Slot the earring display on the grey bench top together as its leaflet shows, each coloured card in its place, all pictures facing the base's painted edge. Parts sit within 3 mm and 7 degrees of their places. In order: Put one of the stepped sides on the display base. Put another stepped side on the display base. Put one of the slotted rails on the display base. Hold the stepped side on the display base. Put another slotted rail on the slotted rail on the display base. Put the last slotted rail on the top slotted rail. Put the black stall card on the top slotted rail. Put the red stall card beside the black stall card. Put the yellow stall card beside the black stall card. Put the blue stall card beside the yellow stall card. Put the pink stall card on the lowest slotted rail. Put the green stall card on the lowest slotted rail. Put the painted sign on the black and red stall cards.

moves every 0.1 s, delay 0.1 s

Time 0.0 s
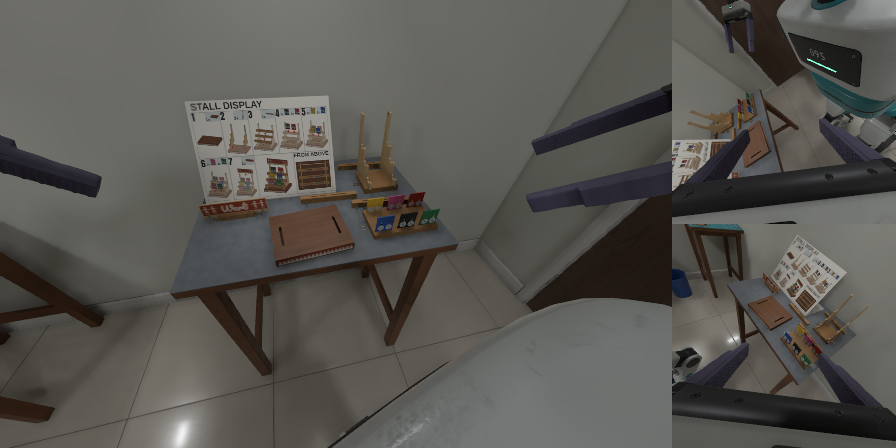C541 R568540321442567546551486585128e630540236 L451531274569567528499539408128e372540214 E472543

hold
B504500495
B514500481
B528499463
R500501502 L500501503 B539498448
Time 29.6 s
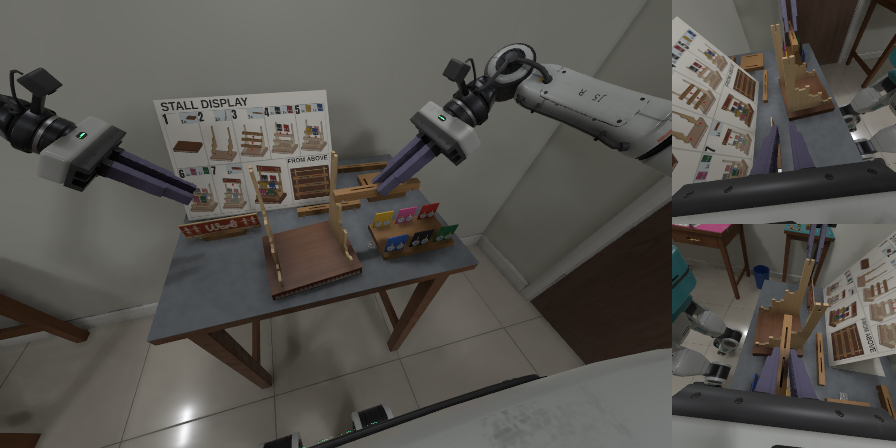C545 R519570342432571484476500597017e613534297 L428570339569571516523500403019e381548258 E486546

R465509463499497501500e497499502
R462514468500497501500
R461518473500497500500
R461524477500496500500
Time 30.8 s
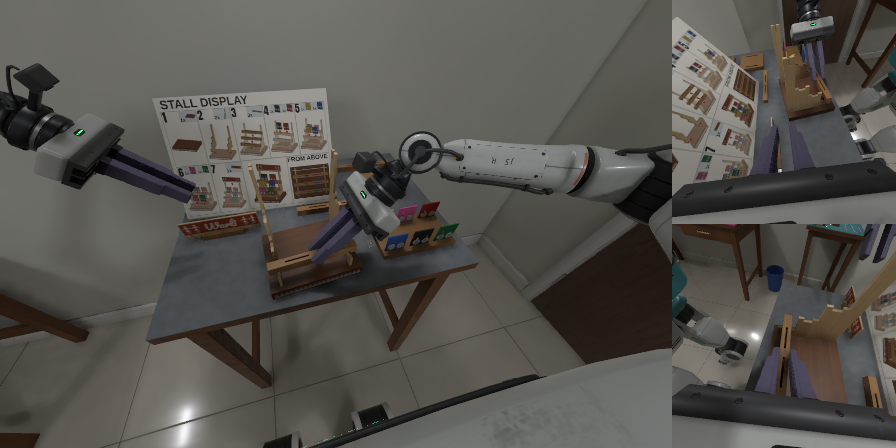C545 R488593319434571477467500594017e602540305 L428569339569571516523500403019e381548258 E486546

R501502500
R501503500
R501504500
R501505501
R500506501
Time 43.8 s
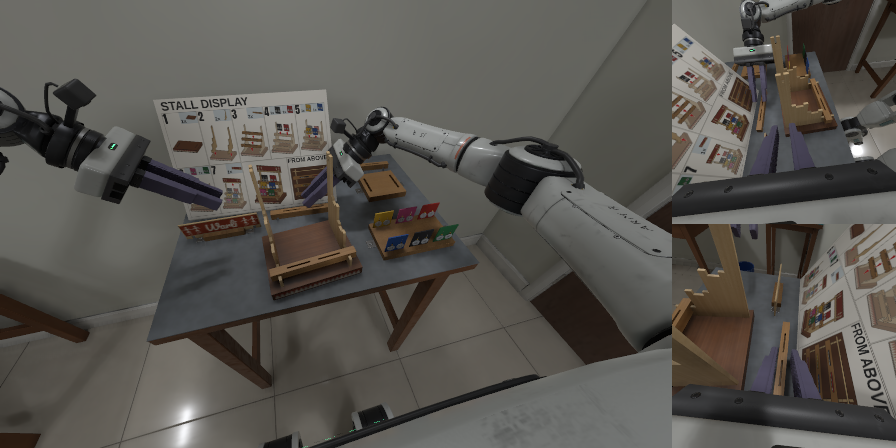C545 R478600369430570486480500598024e567546317 L440571337569569522530500405020e379553254 E486546

L476498504499503502500
L484498502500502501500
L491499501500501501500
L496500501
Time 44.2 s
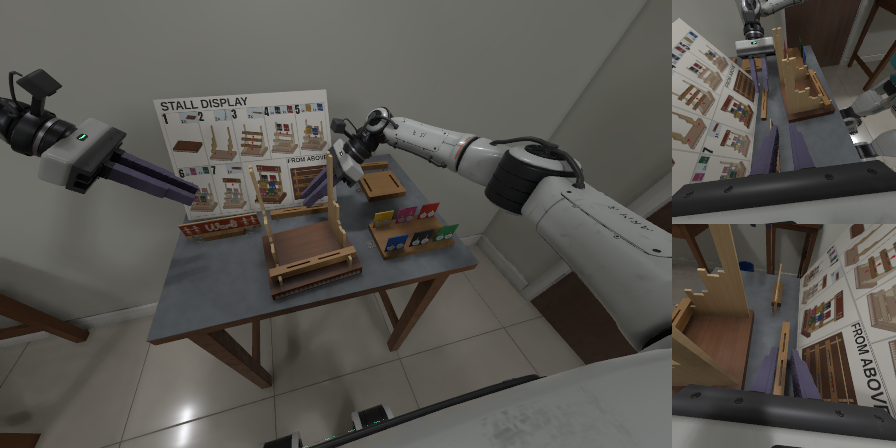C545 R478600369430570486480500598024e567546317 L428569339569570518525500403020e380549256 E486546

hold
hold
hold
R500506500500500499500
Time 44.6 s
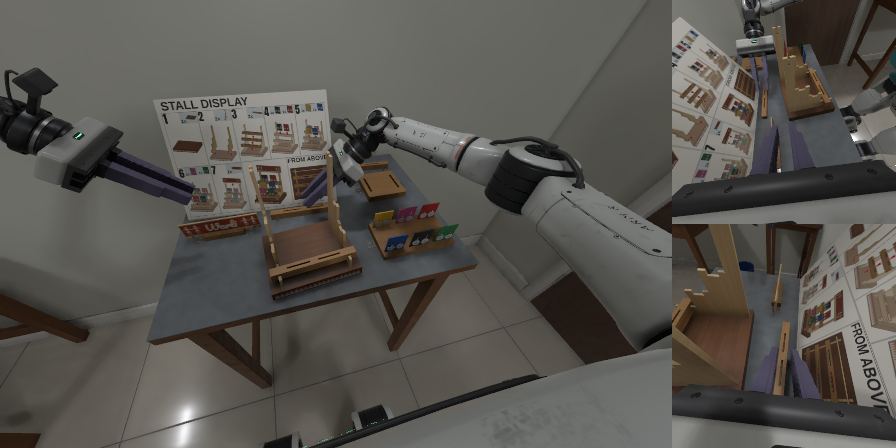C545 R478600369430570486480500598024e568546317 L427569339569570517525500403020e380549257 E486546

R500512500
R500515500
R500515500
R500512499
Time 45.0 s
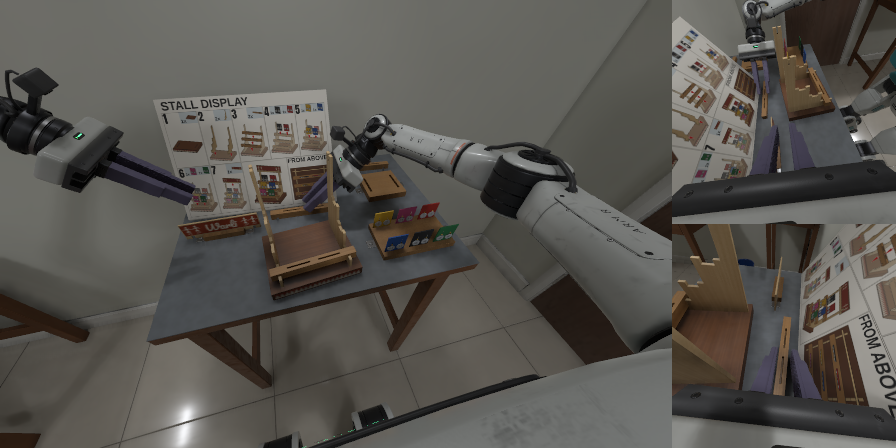C545 R478605369431571485480500598024e566548317 L427569339569570517525500403020e380549257 E486546

R500508500
hold
R500501500
R500500500
R500500500500500500476
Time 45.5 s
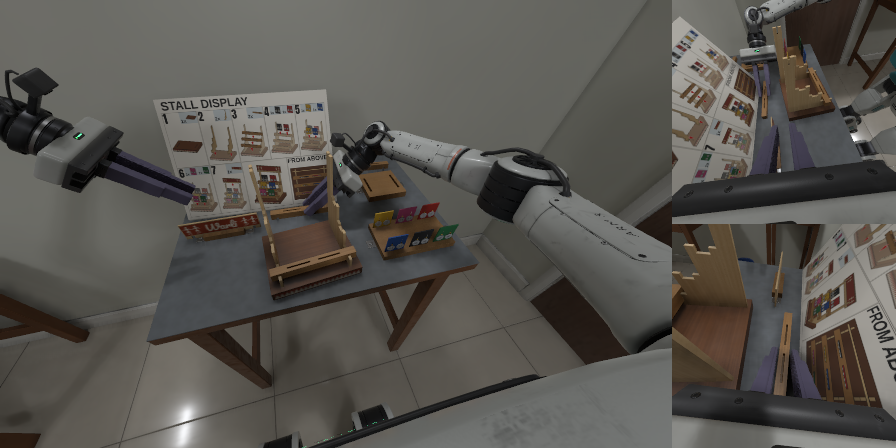C545 R478608369431571485480500598024e566550317 L427569339569570517525500403020e380549257 E486546

hold
hold
hold
hold
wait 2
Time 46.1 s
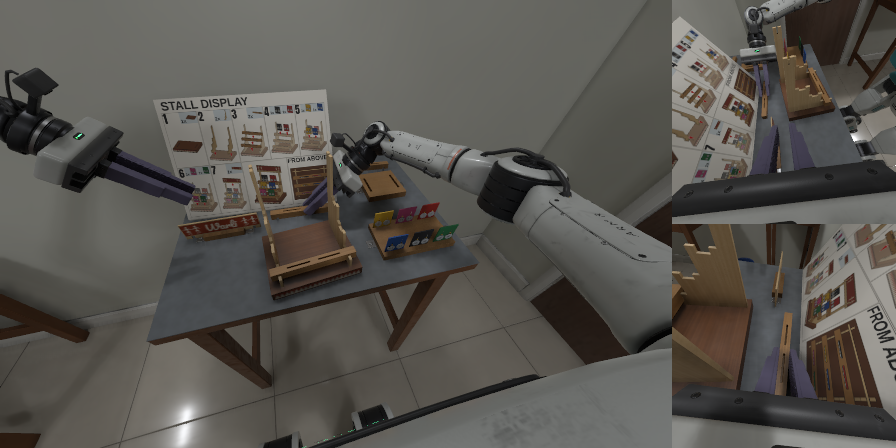C545 R478607369431571485480500598017e566550317 L427569339569570517525500403020e380549257 E486546

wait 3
R500489500
R500476500
R500461499500499500500
R500451497500498500500
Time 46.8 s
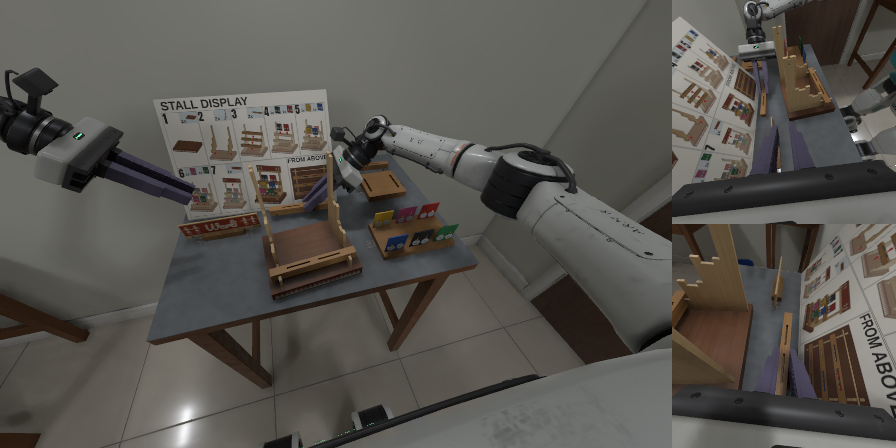C545 R478602369431571486480500598017e567547317 L427569339569570517525500403020e380549257 E486546

R501446496500498500500
R501445494500498500500
R500446491500498500500e503471500
R501447488500498500500
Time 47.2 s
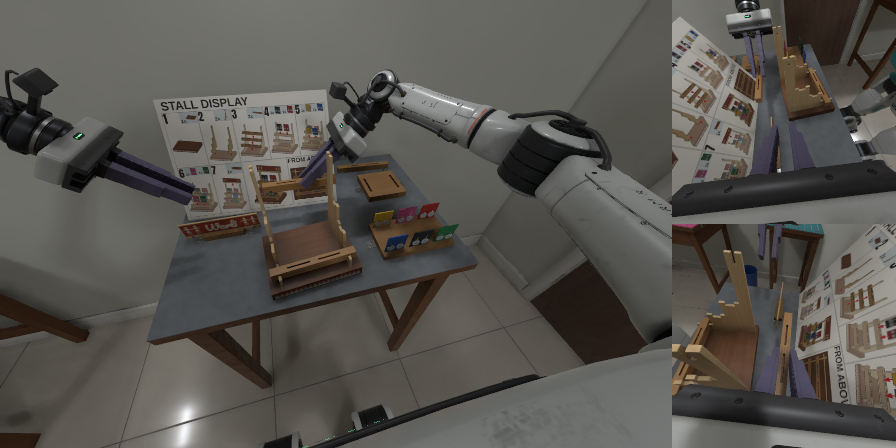C545 R478577367432571484477500597017e569533318 L427569339569570517525500403020e380549257 E486546

R502447486499497500500
R502448483499497501500
R502451478
R504456472500498500500
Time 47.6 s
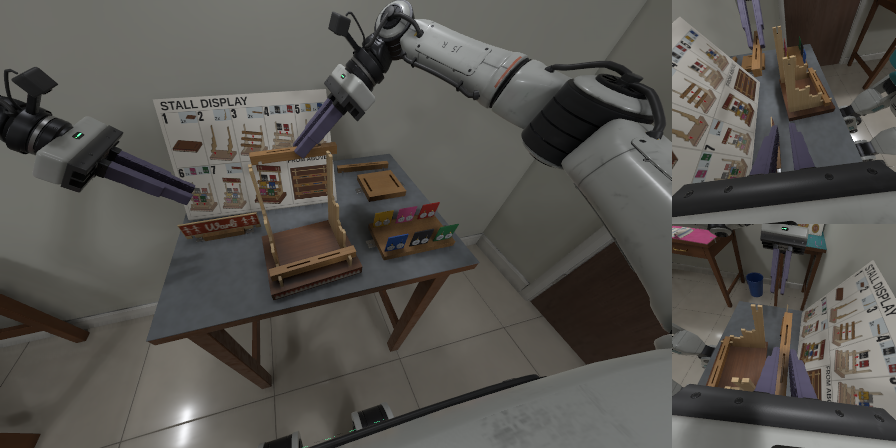C545 R479556362432571482474500597017e571525317 L427569339569570517525500403020e380549257 E486546

R506469465
R508485460499498500500
R510506458499497501500e534503490
R511523458
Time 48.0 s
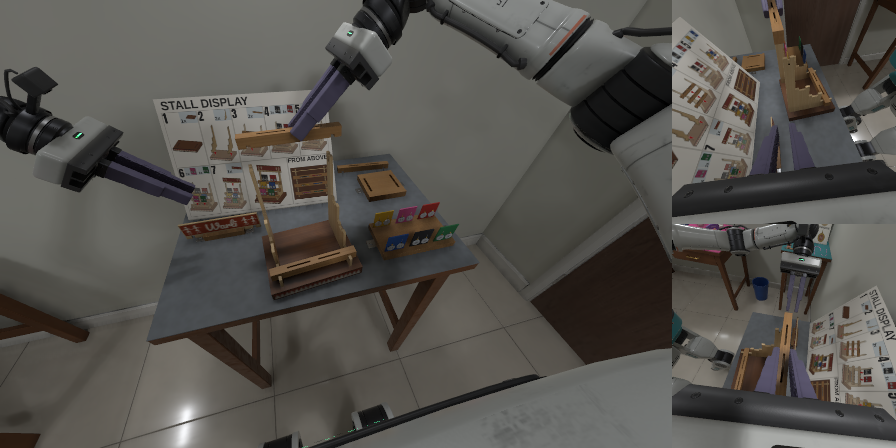C545 R481543347433571481472500596017e581520314 L427569339569570517525500403020e380549257 E486546

R509537465499497500500
R507546474
R504553484499497500500
R503554491
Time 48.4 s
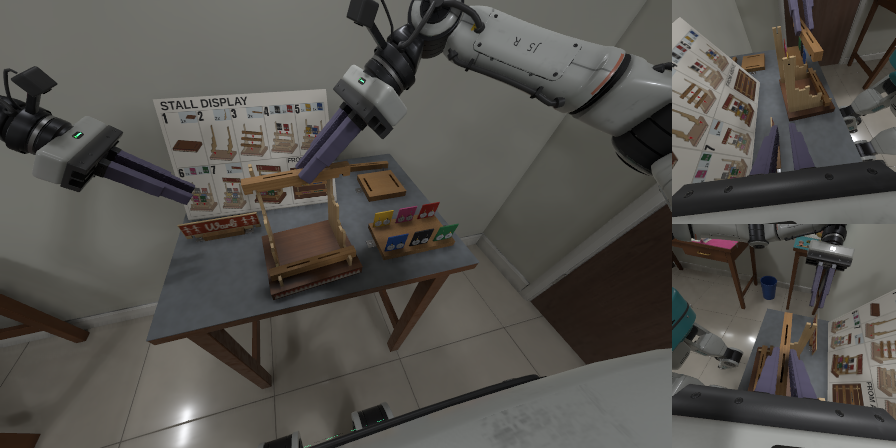C545 R485560331433571478468500595017e595529309 L427569339569570517525500403020e380549257 E486546

R502549496500499500500
R501542498e503515499
R500530499e500509500
R500519500e500505500
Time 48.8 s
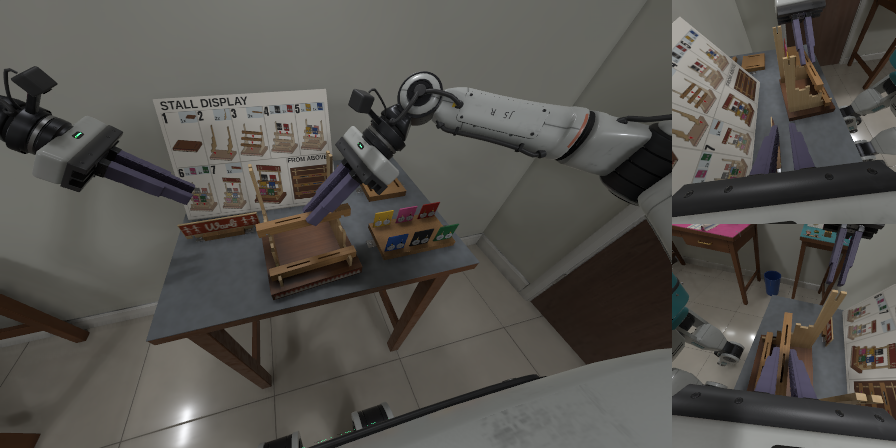C545 R486578329433571476467500594017e597535309 L427569339569570517525500403020e380549257 E486546

R500509501
hold
R500500500
hold
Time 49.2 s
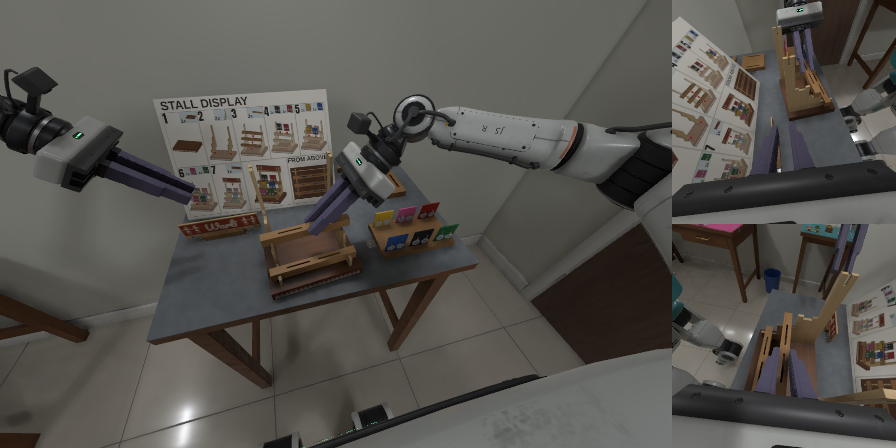C545 R486584329433571477467500594017e597537309 L427569339569570517525500403020e380549257 E486546

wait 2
R501501500
R501503500
R500505500
R500505500
R500505500
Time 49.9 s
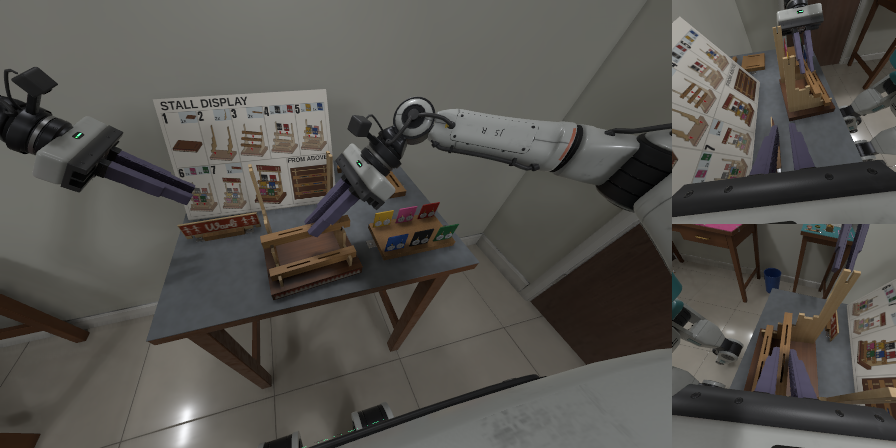C545 R486585329433571477467500594017e597537309 L427569339569570517525500403020e380549257 E486546

R500505500
R500505500
R500504500
hold
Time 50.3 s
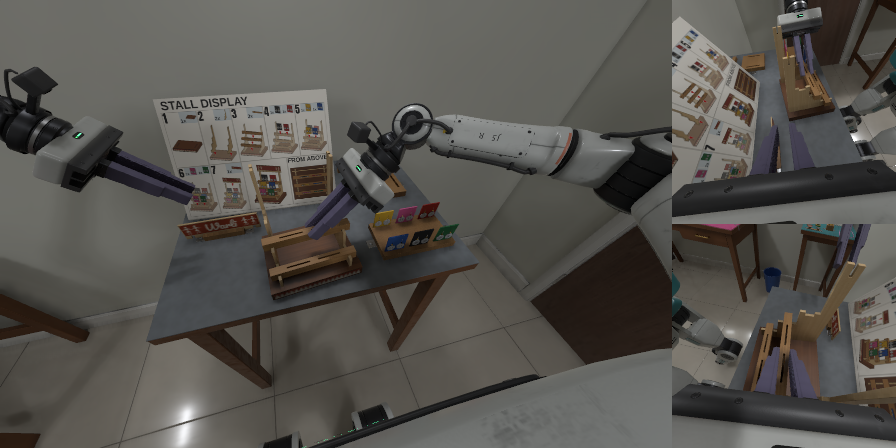C545 R486587329433571476467500594017e597538309 L427569339569570517525500403020e380549257 E486546

R500501500
hold
hold
R500502500
R500503500500500500510
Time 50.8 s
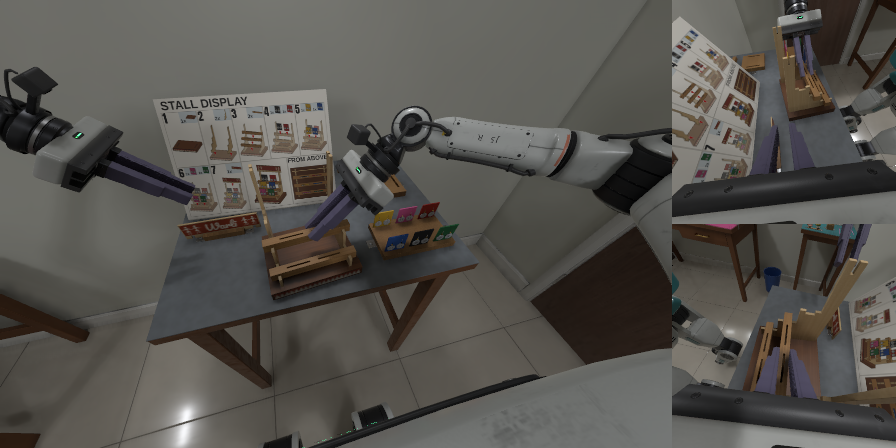C545 R486588329433571477467500594017e597539309 L427569339569570517525500403020e380549257 E486546

R500502500500500500508
hold
hold
hold
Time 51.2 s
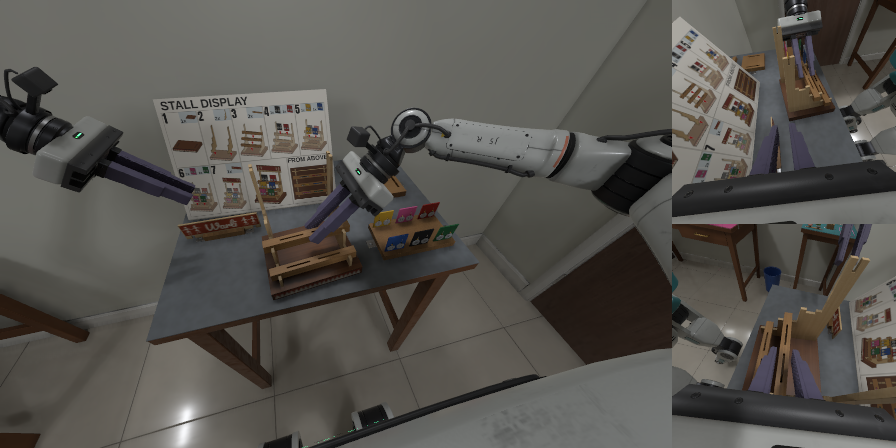C545 R486588329433571477467500594027e597539309 L427569339569570517525500403020e380549257 E486546

hold
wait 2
R501490501500502499500
R503479502500504498500
R510467506500506498500
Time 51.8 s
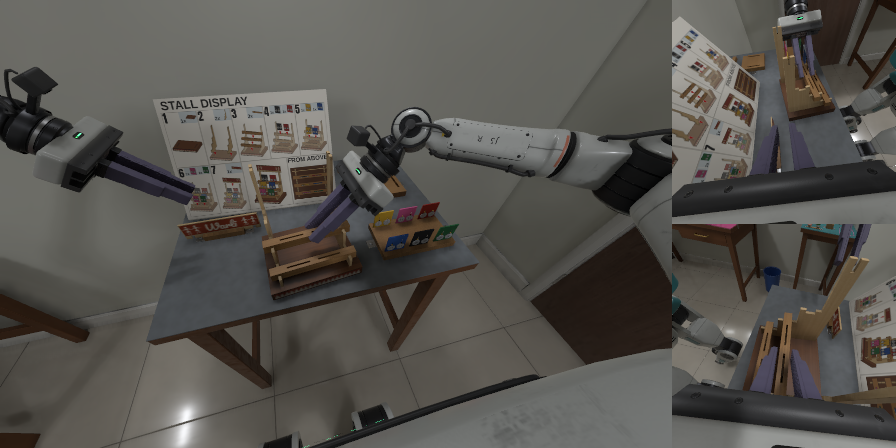C545 R486587329434571477468500595025e597538308 L427569339569570517525500403020e380549257 E486546

R519462511500508497523
R530469517500510497500
R538480521499510497500
R544492524499510497500
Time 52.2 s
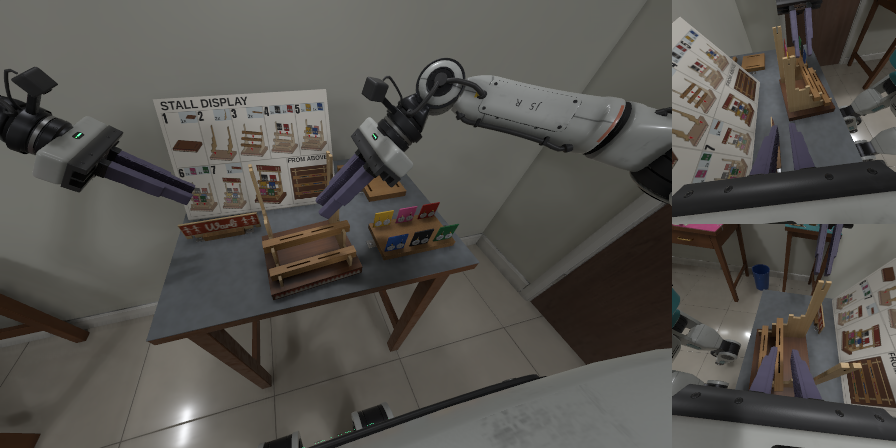C545 R494573334434574486480501598025e603531305 L427569339569570517525500403020e380549257 E486546

R546499526500510496500e520495483
R547503525500510496500
R547504525500510496500
R547505525500510496500
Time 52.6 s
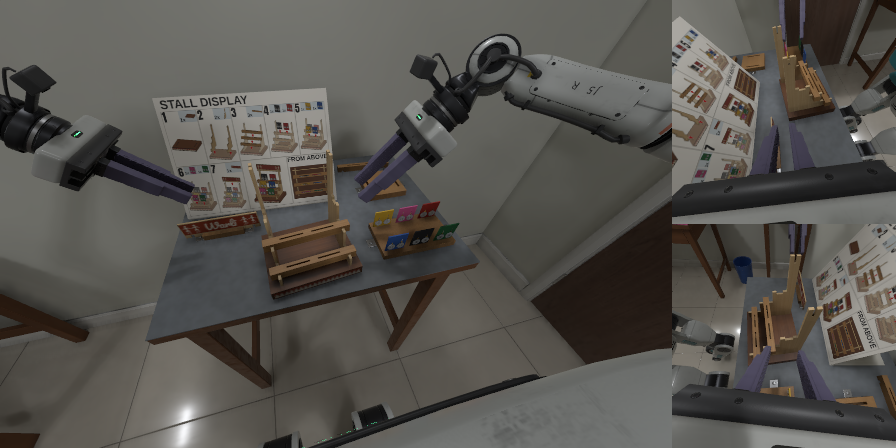C545 R514570345436577495495503600048e612529297 L427569339569570517525500403020e380548257 E486546

R547505526500510496500
R547505526500510497500
R547506525500510497500
R547505525500510496500e506497493
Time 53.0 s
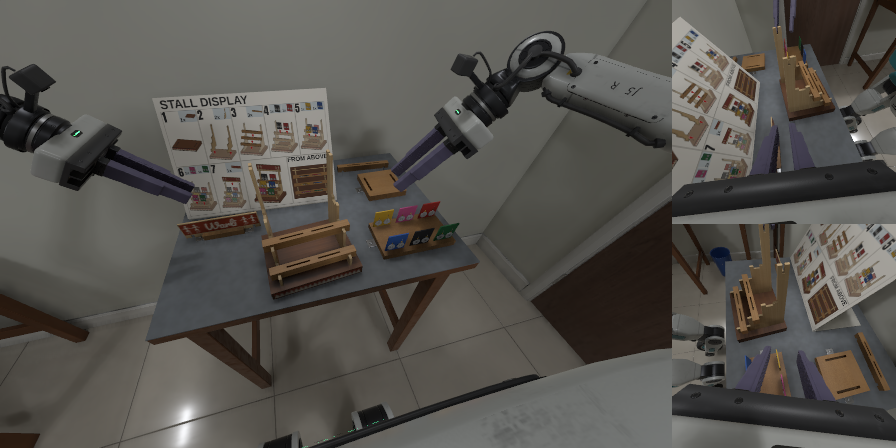C545 R538573357441580505513503599048e618531291 L427569339569570518525500403020e380548257 E486546

R547504525500510496500
R547503525500510496500
R548502526500511496500
R548500526500511496500
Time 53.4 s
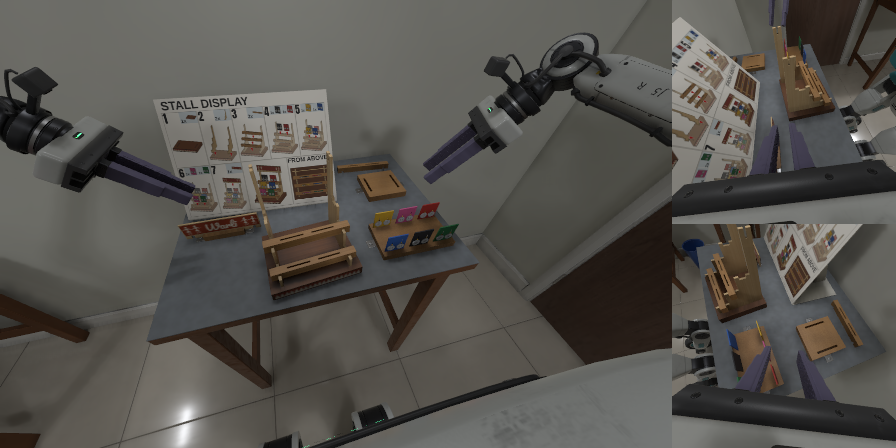C545 R556575367446583513526502597048e620531289 L427569339569570518525500403020e380549257 E486546

R547500524500510496500
R542500522500509496500
R535499519500508497500
R525499514500506498500
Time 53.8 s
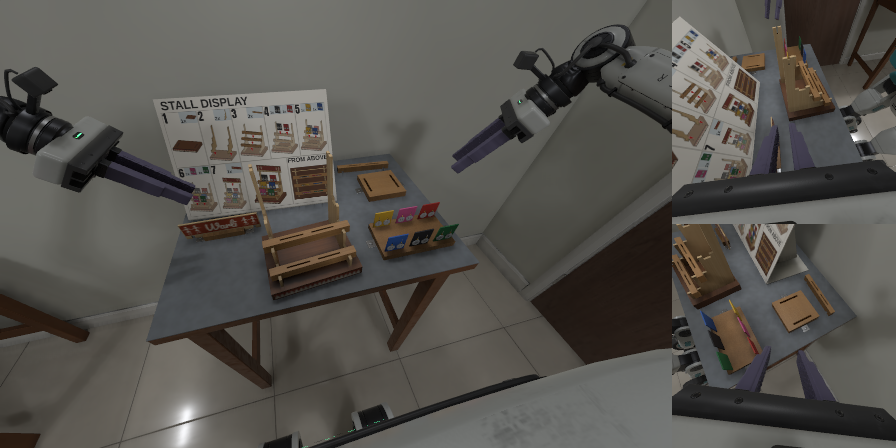C545 R576575377452586520540501592048e618530290 L427569339569570518525500403020e380549257 E486546

R516500508
R507500504501501499500
hold
hold
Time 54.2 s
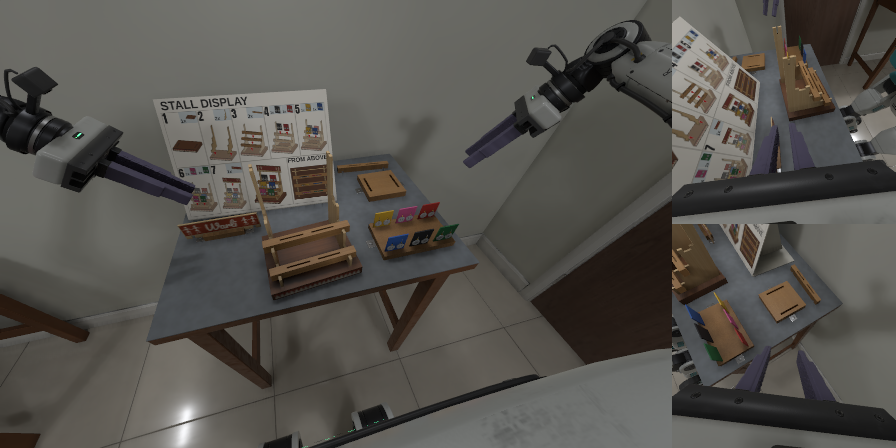C545 R584575381455586522545500589048e617530292 L427569339569570518525500403020e380549257 E486546

B500500501
B504500510
B512500526
R498500502 L498501500 B520501543
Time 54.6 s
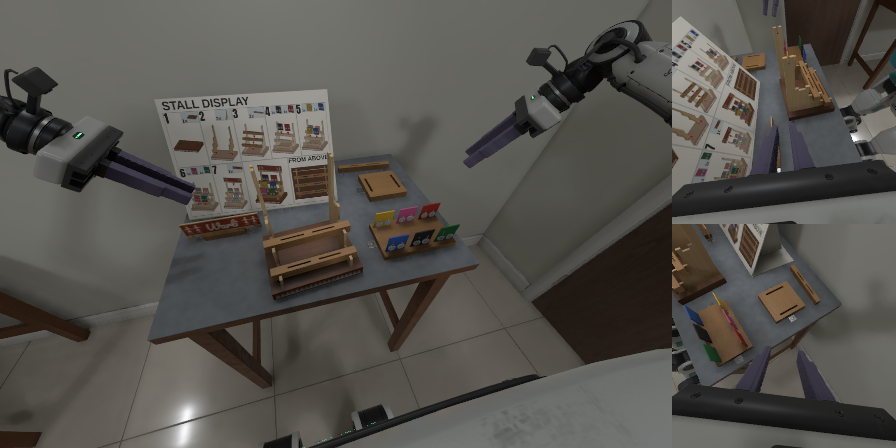C545 R584575381455586523545500589048e617530292 L427569339569571518525500403020e380549257 E486546

R497501502 B526501556
B529502562
R499500500 L499500500 B529502561
B525501554
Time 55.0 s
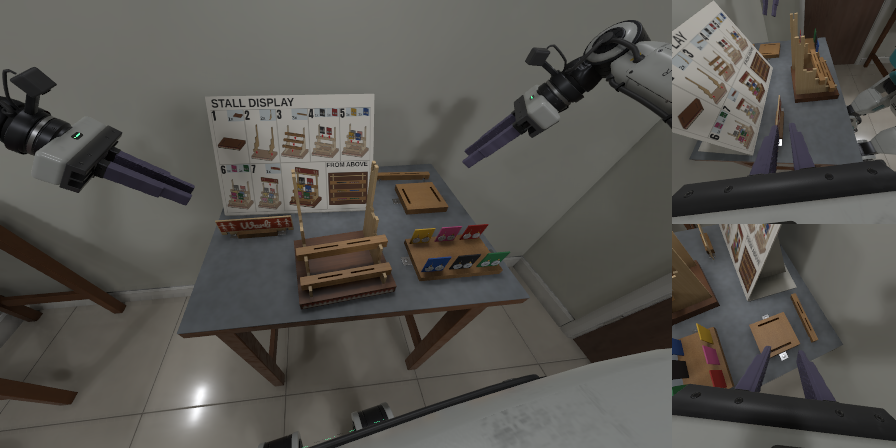C545 R584575382455586523545500589048e617530292 L427569339569571518525500403020e380549257 E486546

B519500542
R502499499 L502499499 B511500525
hold
R503500498 L502499500
